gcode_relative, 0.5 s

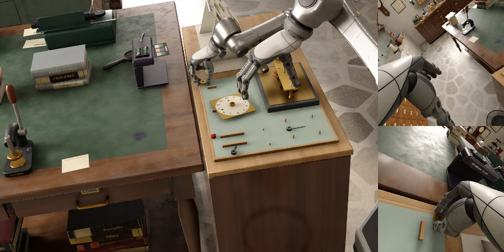R 757 -459 28, 0 -1 -100, 94 -34 0, 17, tips 16 34 135, 26 67 135, 7 68 136, -11 44 67. L 633 237 435, 0 0 -100, -100 0 0, 104, tips 9 10 133, 25 -112 135, 6 -113 135, -11 -113 131. Base. Camera 832 1324 1172, 0 -80 -60, -99 9 -13

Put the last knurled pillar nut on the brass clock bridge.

T1 G91 G1 X-0.1 Y-0.1 Z12.5 A0.0 B0.0 C0.0 S2.2
T1 M100 (thumb) 0.3 1.3 -1.3
T1 M100 (index) -0.6 -0.9 -1.0
T1 M100 (middle) -0.8 -1.4 -1.1
T1 M100 (ring) 0.0 1.6 -4.8
T2 G91 G1 X0.3 Y0.0 Z-0.2
